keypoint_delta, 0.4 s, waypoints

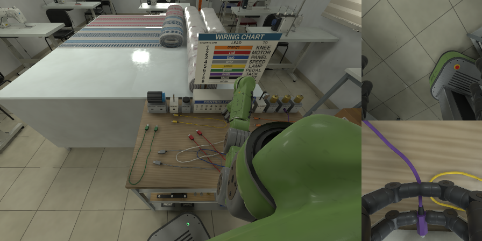R 304 651 553, 0 100 -1, -100 0 -9, 0, tips 19 -6 129, 18 3 129, -18 10 128, -18 -12 129. L -566 677 -96, 0 100 0, 61 0 79, 126, tips 18 74 147, 18 -74 147, -18 -74 147, -18 74 147. Base. Head -30 50. Camera 703, 0 76 65, 100 0 0

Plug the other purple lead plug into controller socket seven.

R491519535503501501494501504t500515489i500477482m500478485r500523485 L500500500 B500500500
